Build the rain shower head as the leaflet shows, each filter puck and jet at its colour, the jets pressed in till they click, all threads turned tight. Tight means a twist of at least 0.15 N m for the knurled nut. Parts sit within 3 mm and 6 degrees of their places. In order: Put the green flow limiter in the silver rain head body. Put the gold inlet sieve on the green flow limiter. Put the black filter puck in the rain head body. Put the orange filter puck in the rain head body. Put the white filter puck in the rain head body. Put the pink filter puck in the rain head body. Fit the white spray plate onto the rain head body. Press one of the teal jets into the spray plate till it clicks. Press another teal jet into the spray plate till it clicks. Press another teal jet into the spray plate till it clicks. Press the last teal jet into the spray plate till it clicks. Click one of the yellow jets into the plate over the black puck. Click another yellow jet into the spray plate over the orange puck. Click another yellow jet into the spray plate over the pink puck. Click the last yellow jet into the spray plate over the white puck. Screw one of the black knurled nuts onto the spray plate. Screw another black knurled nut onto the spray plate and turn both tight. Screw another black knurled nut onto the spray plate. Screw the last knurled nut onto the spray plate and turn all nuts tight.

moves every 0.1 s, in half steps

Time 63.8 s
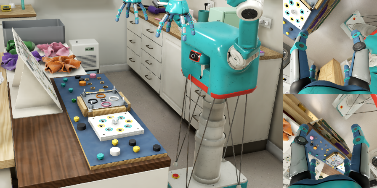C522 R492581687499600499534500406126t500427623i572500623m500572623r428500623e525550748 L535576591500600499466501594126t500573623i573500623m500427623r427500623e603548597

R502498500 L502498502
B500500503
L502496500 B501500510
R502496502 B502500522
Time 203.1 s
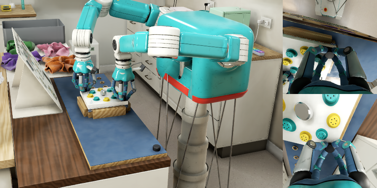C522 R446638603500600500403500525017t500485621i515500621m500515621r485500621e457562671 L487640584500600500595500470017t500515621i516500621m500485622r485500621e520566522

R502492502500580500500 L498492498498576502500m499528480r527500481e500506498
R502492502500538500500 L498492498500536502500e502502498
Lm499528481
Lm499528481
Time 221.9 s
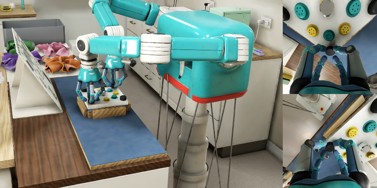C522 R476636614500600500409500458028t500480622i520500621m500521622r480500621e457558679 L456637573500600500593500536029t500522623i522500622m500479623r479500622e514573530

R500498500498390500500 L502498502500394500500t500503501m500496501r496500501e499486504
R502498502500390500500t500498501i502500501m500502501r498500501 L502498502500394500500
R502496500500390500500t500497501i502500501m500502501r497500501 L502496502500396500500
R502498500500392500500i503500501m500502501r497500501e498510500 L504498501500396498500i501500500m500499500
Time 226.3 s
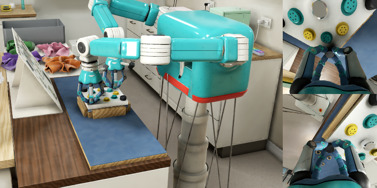C522 R476638614500600500401500489017t500485622i516500621m500515621r485500622e456561679 L456639573500600500600500507018t500516622i517500622m500484622r485500621e514574530

R502496500500596500500 L498492498500592502500i479501488m499522487
R502496500500560500500 L498492498500558502500
R502496500500522500500t500516491i477500486m500477486r523500486
Rt500512493i482500490m500483490r517500490
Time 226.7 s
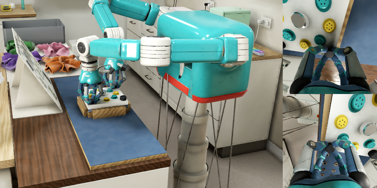C522 R476638614500600500403500525017t500485622i516500622m500515622r485500622e456559679 L456639573500600500596500472018t500516622i517500622m500484622r485500621e514575530

L500492500498500502500
hold
Rm500482490r518500490
R502494500500502500500t500510495i486500493m500486493r514500493 L498492498500500500500t500487493i484501491m499517491r515501492
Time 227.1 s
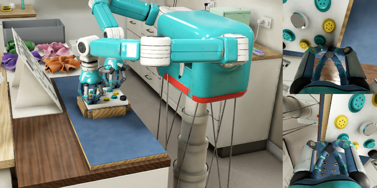C522 R476638614500600500403500525018t500484622i516500622m500515622r485500622e456559679 L456639573500600500596500471018t500515622i517500622m500484622r485500621e514575530

R502490500500516500500t500503499i495500498m500495498r505500498 L498488498500514500500t500496498i494500498m500506498r505500498
R502486500500520500500t500499500i501500500m500501500r499500500 L500482500500518502500t500501500i501500500m500499500r499500500
R502486500500476500500t500498500i502500500m500502500r498500500 L500484500500476502500t500502500i502500500m500498500r498500500
R502490500498422500500t500497499i503500499m500503499r497500499 L500488500500426500500t500502499i502500499m500497499r497500499
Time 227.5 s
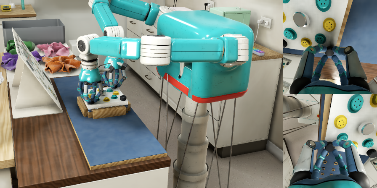C522 R476636614500600500403500524023t500482623i518500622m500518623r482500623e457558679 L456638573499600500596500472022t500518623i520500623m500483622r484500622e514574530

R502494502498396500500t500497499i503500499m500502499r498500499e498508502 L500494502500400498500t500503499i503500499m500496500r496500500
R502498502500392500500i502500500 L502498502500396500500t500504500m500496500r496500500e499488504
R502498500500392500500m500502500r498500500 L502498502500396500500t500504501i502500501m500496501r496500502
R502498500500392500500t500498501i502500501m500503501r497500501 L502496502500394500500i502500501r496500502
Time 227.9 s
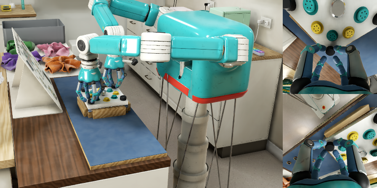C522 R476636614500600499420499440028t500479622i521500622m500521622r480500622e456561680 L456637573500600500584500554031t500523623i523500622m500478623r479500622e514572530

R502498502500390500500t500498501i502500501m500503501r497500501 L502498502500394500500
R502498502500392500500t500498501i503500501r497500501e496510503 L502498502500396500500t500501500r498500500
R502498500500392500500m500502501 L502498500500394500500m500499500
R502498500500392500500 L502496502500394500500r499500500
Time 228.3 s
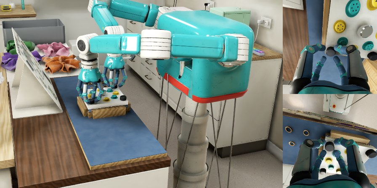C522 R476636614500600500487500401033t500477623i523500623m500523623r477500623e455563681 L456637573500600499521501598033t500524623i523500623m500477623r477500623e514570531

R502498502500390500500t500499500 L502498502500396500500
R502496502500390500500r499500500e498506502 L502496502502396500500e501484504
R502496502500390500500 L502496502502394500500
R502496500500390500500 L502496500500394498500
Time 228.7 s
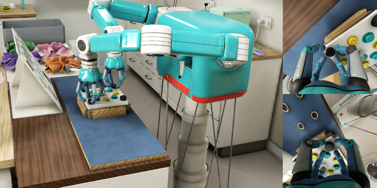C522 R476636614500600500555500417034t500476623i524500623m500524623r476500623e454566681 L456637573499600500455499589034t500524623i523500623m500476623r476500623e514567532

R500498500500392500500 L502498502500396498500
R500498500500392500500e498506502 L502498502500396500500
R502498502500390500500 L502498502500394500500
R504496501500390500500 L502496502500394498500
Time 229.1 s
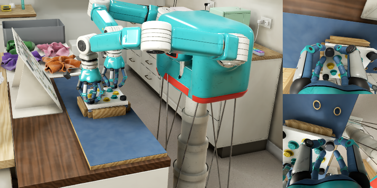C522 R476636614499600500600501493034t500476623i524500623m500524623r476500623e454568681 L456637573500600500403499522034t500524623i523500623m500476623r476500623e514565533

R502498502500390500500 L502496502500394498500
R502498500500392498500e498504502 L500496502500396500500
R502498500500392500500 L502498500500394500500
R502496500500396500500t500503500i496500500m500496500r504500500 L504498499500400498500t500496500i497500500m500504500r504500500
